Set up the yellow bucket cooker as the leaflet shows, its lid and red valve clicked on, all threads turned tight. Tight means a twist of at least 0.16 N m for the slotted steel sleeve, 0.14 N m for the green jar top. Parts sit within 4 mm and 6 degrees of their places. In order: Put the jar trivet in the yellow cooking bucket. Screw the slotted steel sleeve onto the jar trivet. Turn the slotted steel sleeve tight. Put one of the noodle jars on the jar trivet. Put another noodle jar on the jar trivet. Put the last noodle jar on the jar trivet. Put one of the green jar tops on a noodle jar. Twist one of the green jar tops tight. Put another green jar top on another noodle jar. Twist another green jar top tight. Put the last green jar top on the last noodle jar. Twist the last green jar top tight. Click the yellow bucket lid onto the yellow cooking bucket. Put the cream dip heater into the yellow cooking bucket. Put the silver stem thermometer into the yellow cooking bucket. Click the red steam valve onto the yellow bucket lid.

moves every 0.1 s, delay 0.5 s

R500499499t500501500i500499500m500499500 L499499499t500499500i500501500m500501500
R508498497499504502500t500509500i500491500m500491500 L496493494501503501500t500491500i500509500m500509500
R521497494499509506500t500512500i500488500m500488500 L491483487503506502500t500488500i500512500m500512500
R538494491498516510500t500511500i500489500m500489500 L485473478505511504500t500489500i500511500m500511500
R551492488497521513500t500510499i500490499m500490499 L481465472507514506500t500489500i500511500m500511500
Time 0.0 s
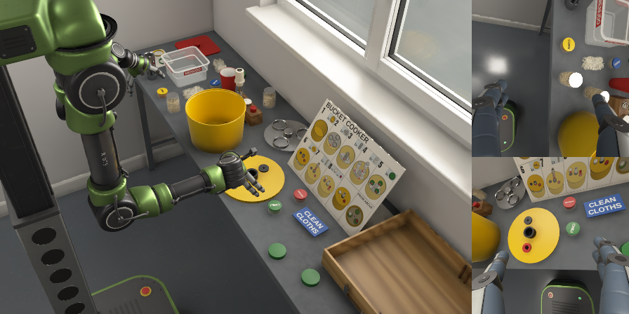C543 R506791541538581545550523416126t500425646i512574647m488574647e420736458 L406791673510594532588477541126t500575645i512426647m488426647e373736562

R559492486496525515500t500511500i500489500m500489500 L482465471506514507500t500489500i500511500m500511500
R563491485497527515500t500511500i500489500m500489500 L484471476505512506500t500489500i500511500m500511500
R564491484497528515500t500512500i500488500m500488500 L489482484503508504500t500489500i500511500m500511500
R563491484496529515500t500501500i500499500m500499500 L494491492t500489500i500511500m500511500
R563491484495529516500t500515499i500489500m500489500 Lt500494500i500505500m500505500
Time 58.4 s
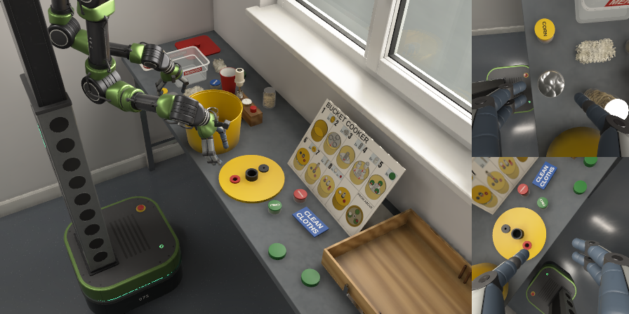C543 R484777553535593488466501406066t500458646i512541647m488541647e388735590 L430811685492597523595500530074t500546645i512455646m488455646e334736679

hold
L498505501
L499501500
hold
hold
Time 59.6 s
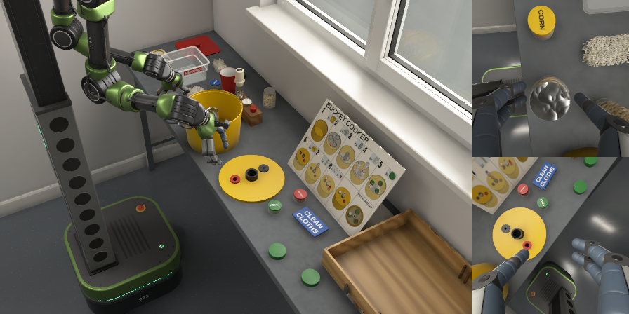C543 R484777553535593488466501406066t500458646i512541647m488541647e388735590 L429824688492597523595500530071t500545645i512456646m488457647e337736678

Li500511498
L500492500500498500500t500487497i500512498m500511498
L500479499500497499500
L504463494500493499500
L510451487500489500500
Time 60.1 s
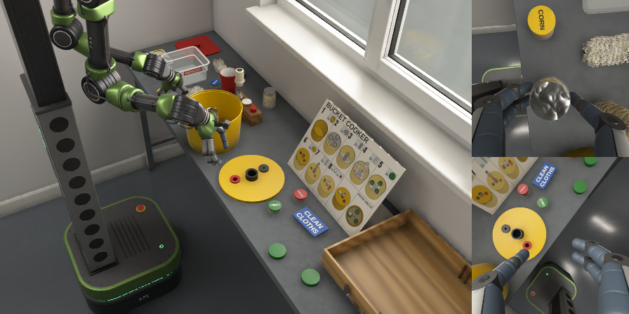C543 R484777553535593488466501406066t500458646i512541647m488541647e388735590 L429823688492597523595500530050t500534645i512466646m488467647e337736678

L518443480500486500500
L522441475499485500500
L524441472499485500500
L525442471500485501500
L526444469500484501500
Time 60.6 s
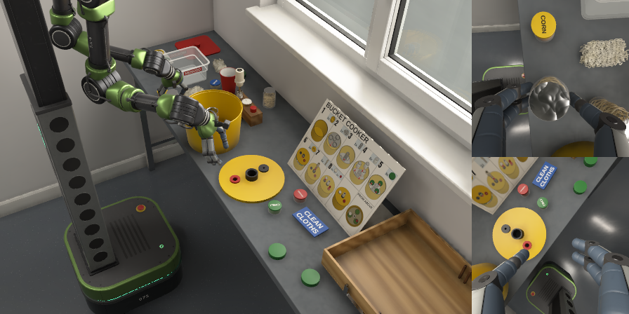C543 R484777553535593488466501406066t500458646i512541647m488541647e388735590 L429818688492597522594500534048t500532645i512466646m488468646e336736678

L528448466500483501500
L531457463499483500500
L533470461499483500500
L533486461500484500500
L531503462500484500500
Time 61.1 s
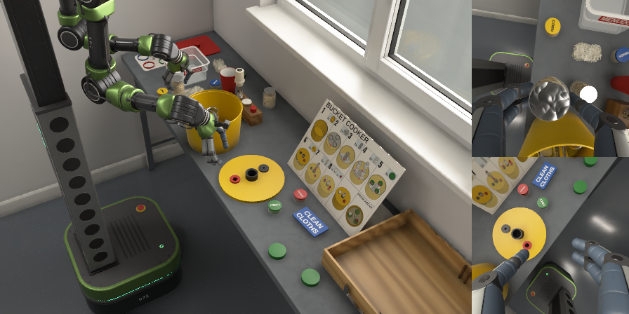C543 R484777553535593488466501406066t500458646i512541647m488541647e388735590 L439793677488597519585500553048t500532645i512466646m488468646e346737678

L526519467500485501500
L519532475500486501500
L512543485501489501500
L505554493500493500500
L500561498
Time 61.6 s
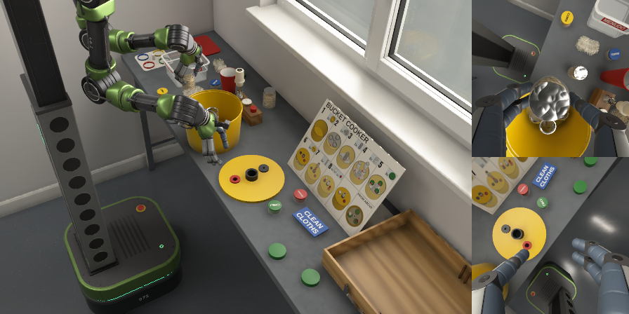C543 R484777553535593488466501406066t500458646i512541647m488541647e387735590 L452776661483597515569500573048t500532645i512467646m488468646e369735670

L498562500
L498555500
L499542500
L498528500
hold
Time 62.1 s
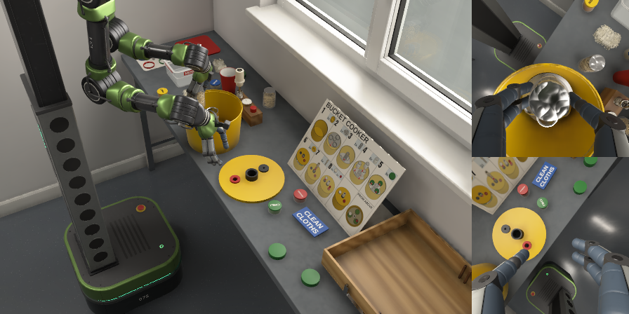C543 R484778553535593488466501406066t500458646i512541647m488541647e387735590 L460791651479597513554500584048t500532645i512467646m488468646e383731663

hold
hold
hold
hold
L500505501
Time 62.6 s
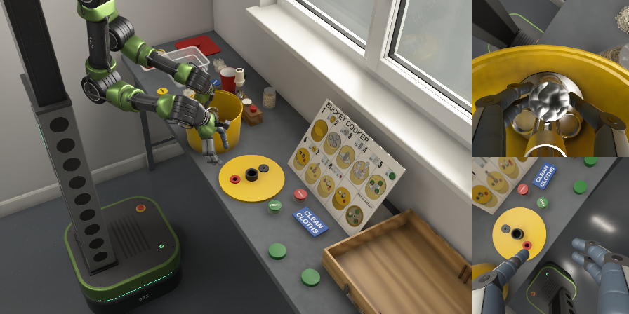C543 R484778553535593488466501406066t500458646i512541647m488541647e387735590 L460813651479597512553501585048t500532645i512467646m488468646e388728660

L501511501501500500500
L500514501
L499513501
L498509501
hold
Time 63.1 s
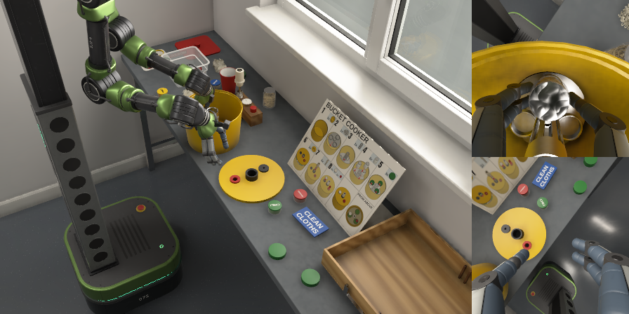C543 R484777553535593488466501406066t500458646i512541647m488541647e387735590 L460814651480597512553501585048t500532645i512467646m488468646e388728660

hold
L499500500
hold
hold
Lt500491499i500509499m500508499
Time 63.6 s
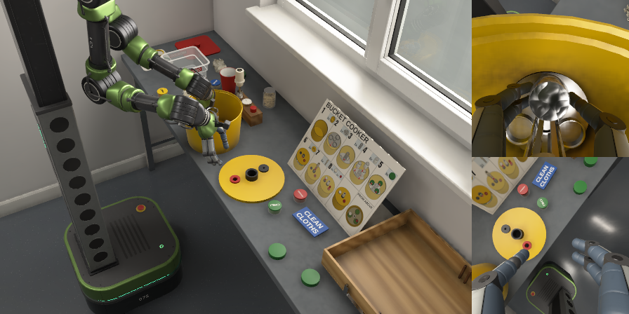C543 R484778553535593488466501406066t500458646i512541647m488541647e387735590 L460820651479597513553500585048t500532645i512467646m488468646e392726659

Lt500497500i500503500m500503500
Lt500501500i500499500m500499500
Lt500502500i500498500m500498500
Lt500503500i500496500m500496500
Lt500504500i500496500m500496500
Lt500511500i500490500m500489500
Li500492500
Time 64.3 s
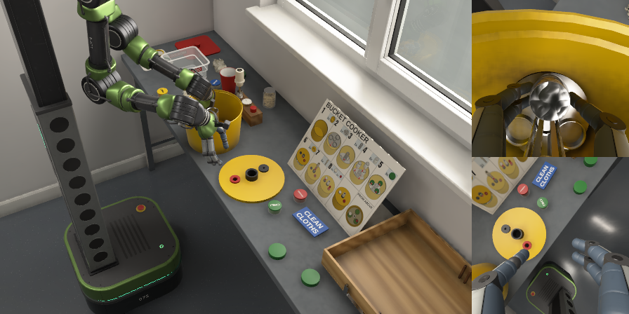C543 R484778553535593488466501406066t500458646i512541647m488541647e387735590 L461820651479597513553500585049t500533645i512466646m488468646e392726659

Lm500493500
hold
L499497500
L499487500
L499473501
L501457501499499497500
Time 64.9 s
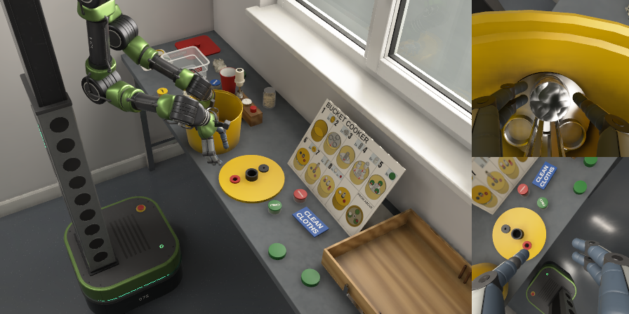C543 R484778553535593488466501406066t500458646i512541647m488541647e387735590 L460820651479597513553500585071t500545645i512456647m488457647e392726659

L503445502499499495500
L505442506498499492500
L505445512498499491500
L502455523497499492500
L497466535496499493500
L491478548495499494500
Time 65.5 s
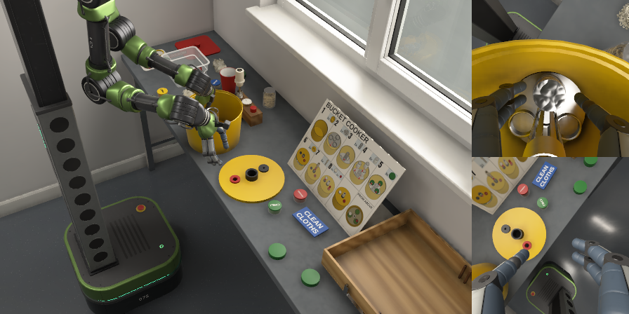C543 R484778553535593488466501406066t500458646i512541647m488541647e387735590 L461812651480597513553500585074t500546645i512455647m488455647e388728661

L487488558494498495500
L486499562495497496500
L489508560495496496500
L494520550497495497500
L499530539498495497500
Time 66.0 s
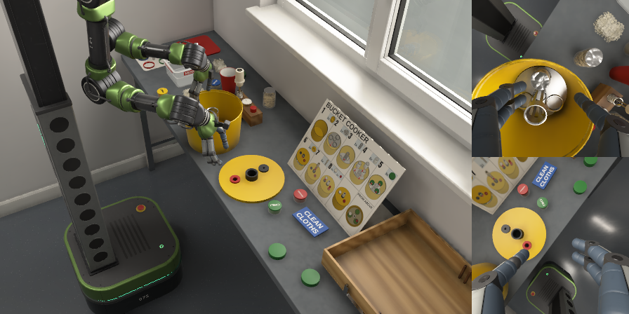C543 R484778553535593488466501406066t500458646i512541647m488541647e387735590 L463791657492599508551497586074t500546645i512455647m488455647e377733667

L504540526500494498500
L506544516501493498500
L505540507502493499500
L502530503502495499500
L500518500501497499500
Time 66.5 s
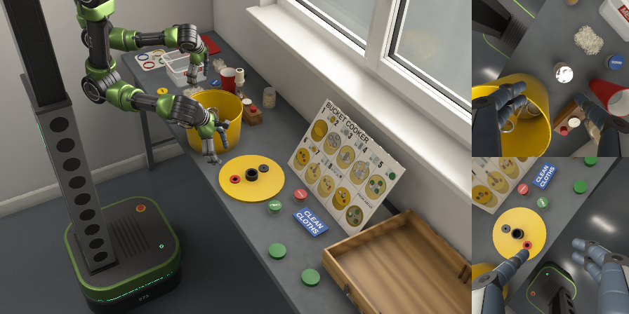C543 R484777553535593488466501406066t500458646i512541647m488541647e387735590 L460791682498600499547502588074t500546645i512455647m488455647e367736675

hold
hold
hold
L499509501
L499518501
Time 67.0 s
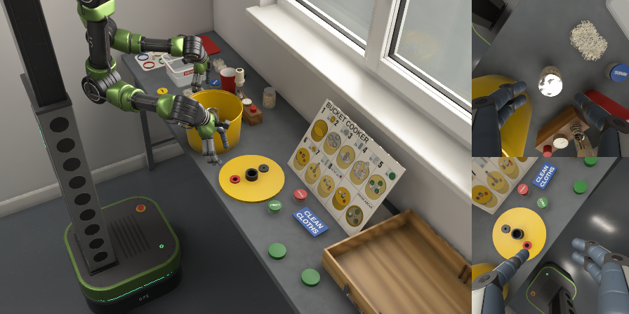C543 R484778553535593488466501406066t500458646i512541647m488541647e387735590 L462808689499600500539500592074t500546645i512455647m488455647e370735676

L499526501
L499528501
L499525501
L499519500
L499510500500500500500
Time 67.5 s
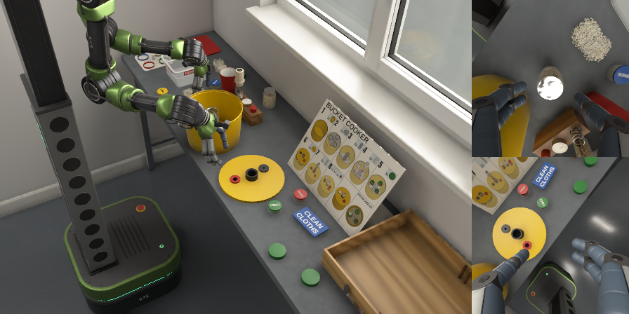C543 R484777553535593488466501406066t500458646i512541647m488541647e387735590 L462811689500600500538500593074t500546645i512455647m488455647e371735676

hold
L499501500
L499500500
hold
Lt500495500i500504500m500504500
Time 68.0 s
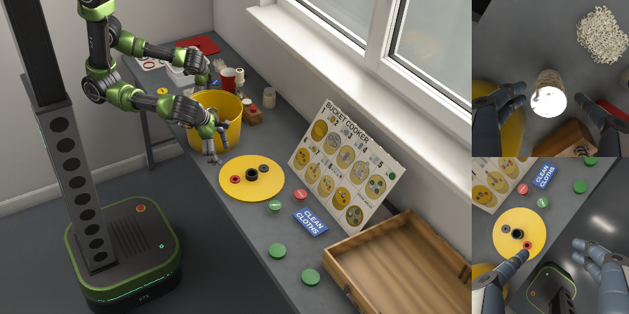C543 R484777553535593488466501406066t500458646i512541647m488541647e387735590 L462822690500600500538500593074t500546645i512455647m488455647e375734676

Lt500488500i500512500m500512500
Lt500488500i500512500m500512500
Lt500489500i500512500m500512500
Lt500496500i500503500m500503500
Lt500493499i500505499m500505499
Lt500487497i500509498m500508498
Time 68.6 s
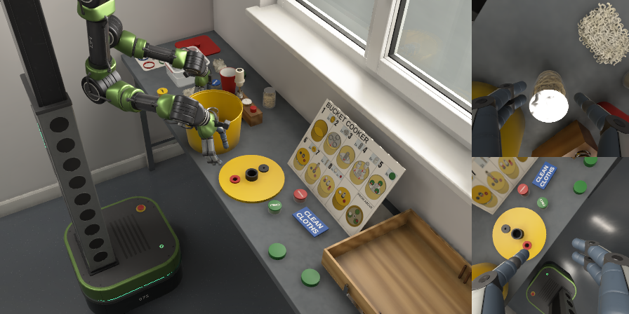C543 R484777553535593488466501406066t500458646i512541647m488541647e387735590 L462823690500600500538500593073t500545645i512456647m488456647e376734676

Lt500487497i500510498m500509498
L499497500t500486497i500512498m500510498
L499485500500502500500
L499470499500506500500
L499452498500511500500
L498440496500516500500
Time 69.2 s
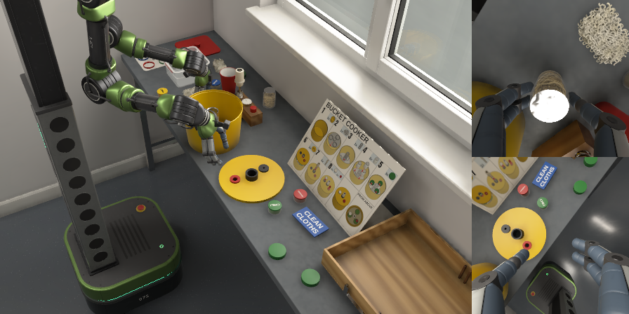C543 R484777553535593488466501406066t500458646i512541647m488541647e387735590 L462823690500600500538500593049t500533645i512467647m488468646e376734676

L498433492501520500500
L499432487501521500500
L501434480501522501500
L502438473501523501500
L505447464501524501500
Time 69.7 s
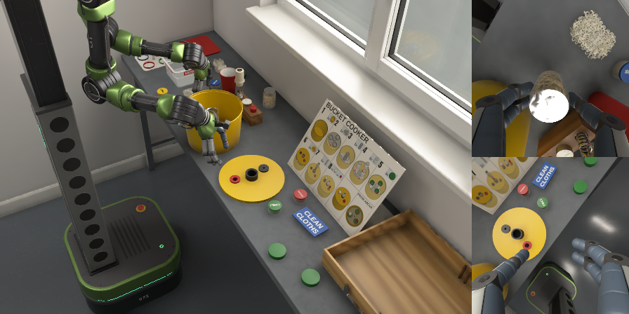C543 R484778553535593488466501406066t500458646i512541647m488541647e387735590 L462812689500600500545500589049t500533645i512467647m488468646e371735676

L507458457500524501500
L510472448499524500500
L511484441499523500500
L512497436498523500500
L513505434498522500500
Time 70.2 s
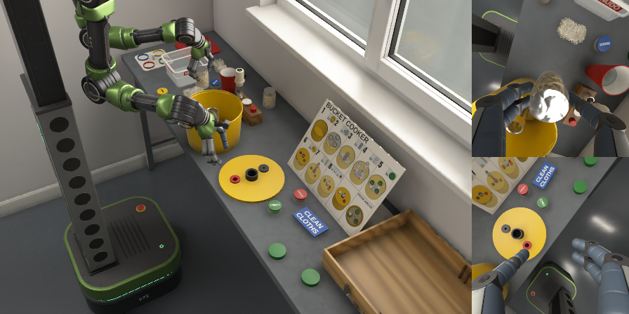C543 R484777553535593488466501406066t500458646i512541647m488541647e387735590 L463784681500600502572499570049t500533645i512467647m488468646e364736675

L513511434498522500500
L513514434498522500500
L512517439499522500500
L511519445499521499500
L508522461499519499500
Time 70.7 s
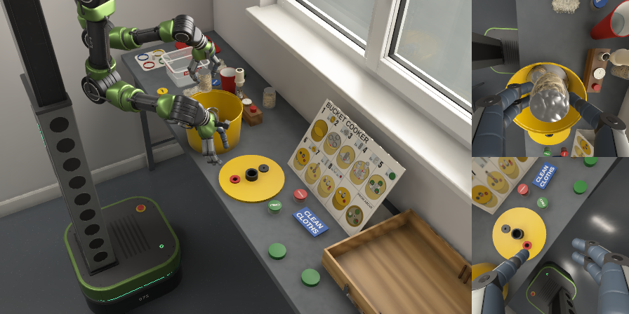C543 R484777553535593488466501406066t500458646i512541647m488541647e387735590 L467775657500600502592500540049t500533645i512467647m488468646e369736672

L504527476499516499500
L501538490
L499550497
L498559500
L499559501
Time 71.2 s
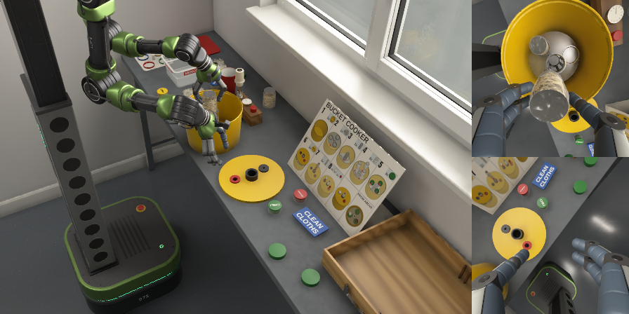C543 R484778553535593488466501406066t500458646i512541647m488541647e387735590 L473782630500600501600500508049t500533645i512467647m488468646e376733665

L499549501
L499536500
L498521500
hold
hold
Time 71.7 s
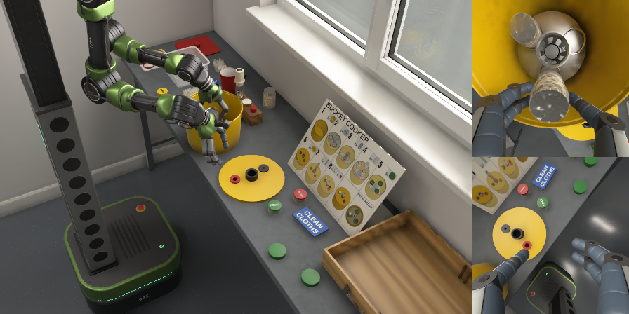C543 R484777553535593488466501406066t500458646i512541647m488541647e387735590 L474802626500600501600500497048t500533645i512467647m488468646e379732663

L498499501
hold
L499500501
L499505500
L498510500
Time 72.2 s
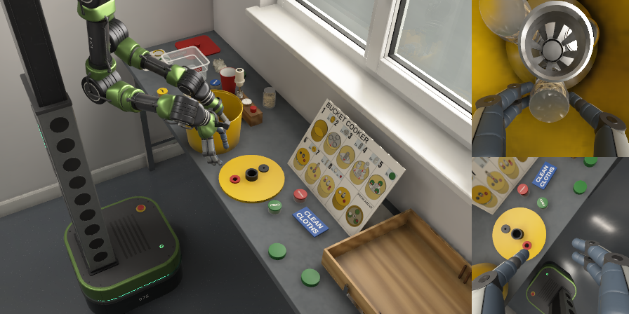C543 R484778553535593488466501406066t500458646i512541647m488541647e387735590 L474814626500600500600500497048t500533645i512467647m488468646e382731662

L498513500
L498513501
L498508501
hold
hold
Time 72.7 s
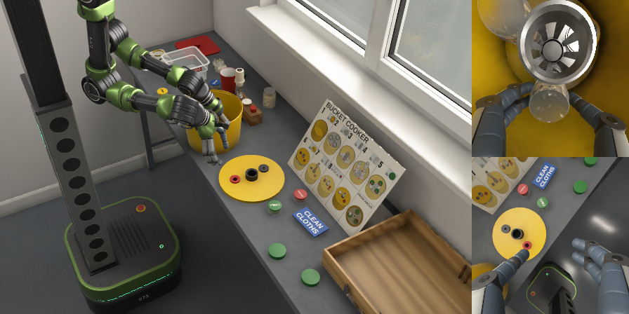C543 R484778553535593488466501406066t500458646i512541647m488541647e387735590 L474815626500600500600500497048t500533645i512467647m488468646e382731662

hold
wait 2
L498500501
hold
hold
Lt500493499i500506499m500505499
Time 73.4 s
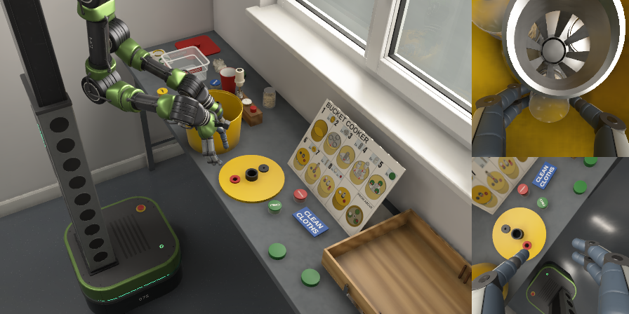C543 R484778553535593488466501406066t500458646i512541647m488541647e387735590 L473819626500600500600500497048t500533645i512467647m488468646e383730661

Lt500499500i500501500m500500501
Lt500502500i500498500m500498500
Lt500503500i500497500m500497500
Lt500503500i500496500m500496500
L499500500t500508500i500493500m500493500
Lt500510500i500491500m500490500
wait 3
L499492500
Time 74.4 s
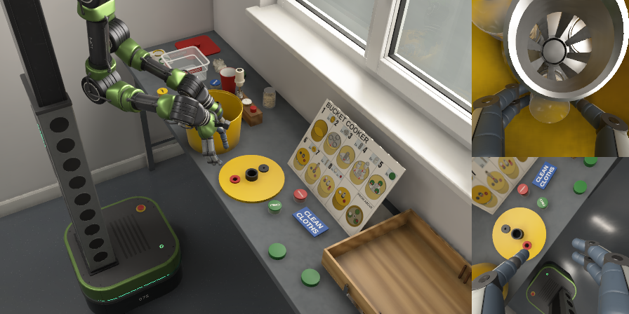C543 R484778553535593488466501406066t500458646i512541647m488541647e387735590 L473820626500600500600500497056t500536645i512463647m488464647e383730661

L499479501
L499466502499497498500
L499458505497492495500
L501453512494485491500
L503449521492477487500
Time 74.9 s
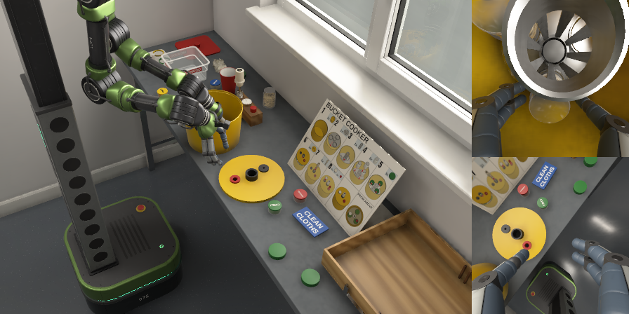C543 R484778553535593488466501406066t500458646i512541647m488541647e387735590 L473820626500600500600500497073t500546645i512455647m488455647e383730661

L504445526490470485500
L504442527489466485500
L504441525489464487500
L503440524489463489500
L504440524488463491500
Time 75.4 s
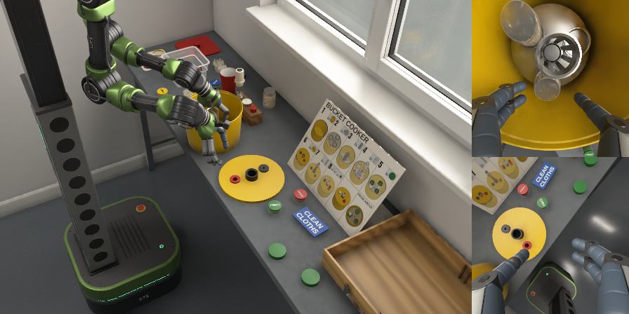C543 R484778553535593488466501406066t500458646i512541647m488541647e387735590 L474804628508600496599493509074t500546645i512455647m488455647e376733664

L505440525488463493500
L506441526487463495500
L505442525487464497500
L504449522488469498500
L503460517490475498500
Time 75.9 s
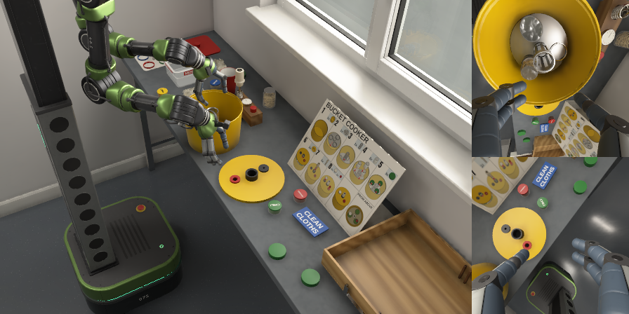C543 R484777553535593488466501406066t500458646i512541647m488541647e388735590 L477779639531595489579481558074t500546645i512455647m488455647e367736669

L502473511494484499500
L500486506497491500500
hold
L499498501500499500500
hold
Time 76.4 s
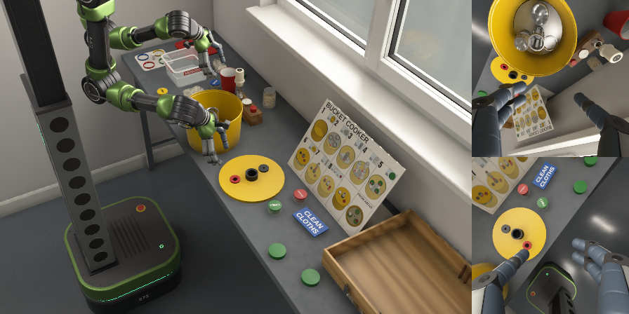C543 R484778553535593488466501406066t500458646i512541647m488541647e388735590 L480754650542590491538492592074t500546645i512455647m488455647e372735668

hold
B501497500
B503487500
B505474500
B507463500
B509454499
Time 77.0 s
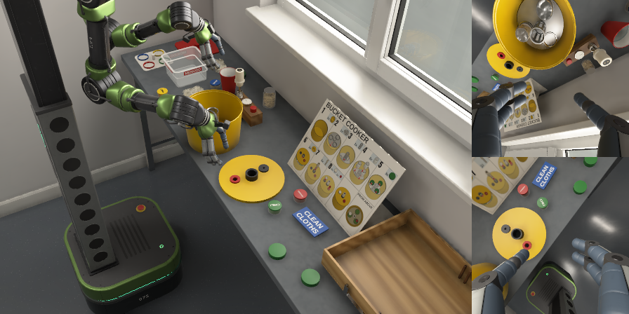C543 R484777553535593488466501406066t500458646i512541647m488541647e387735590 L480749652544590492527496596074t500546645i512455647m488455647e376733667

L503501494 B511449499
B511449499
B509453500
B508460500
B506471500
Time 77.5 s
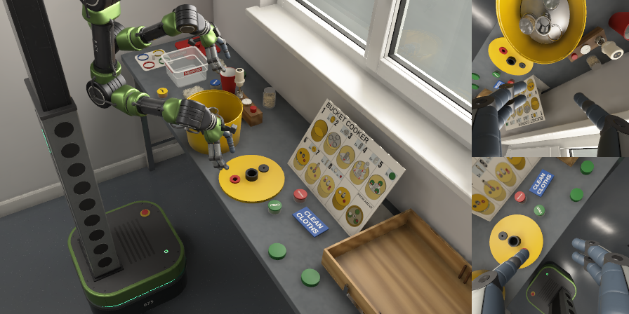C543 R492777544535593488466501406066t500458646i512541647m488541647e394735583 L488749643544589491527496596074t500546645i512455647m488455647e383733659

B503484500
hold
hold
hold
hold
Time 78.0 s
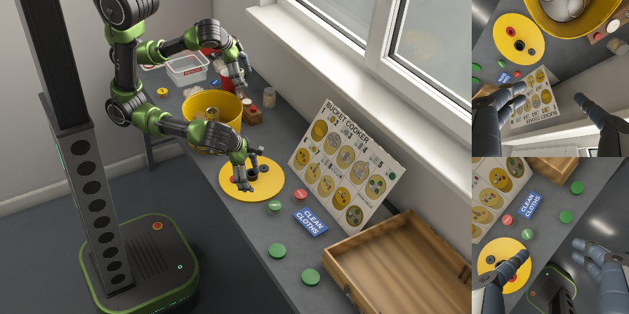C543 R510778522534593489465501406066t500458646i512541647m488541647e411735562 L506750621543590492527495596074t500546645i512455647m488455647e400734639

hold
hold
hold
hold
hold
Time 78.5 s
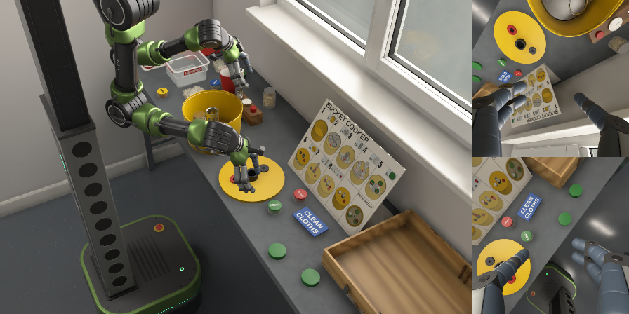C543 R510777522535593488466501406066t500458646i512541647m488541647e413735559 L506749621544589491527496596074t500546645i512455647m488455647e402734636

hold
hold
hold
hold
R499502500 L499502500
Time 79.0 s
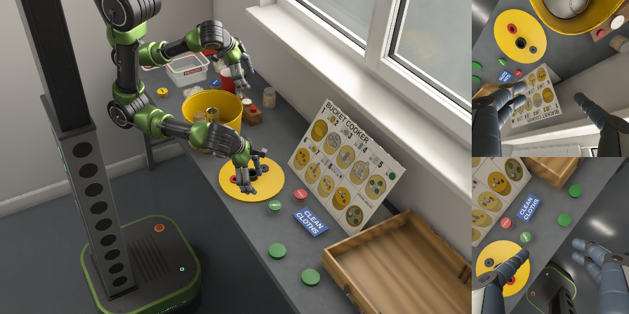C543 R511778521534593488465501406066t500458646i512541647m488541647e414735559 L507750619544590492527495596074t500546645i512455647m488455647e403733635

R498507500e500508500 L498507500e500508500
R498514501e500516500 L498514501e500516500
R498521501e500523500 L498521501e500523500
R499526501e500525500 L499527501e499525500
R499530500e500525500 L499531500e498526501
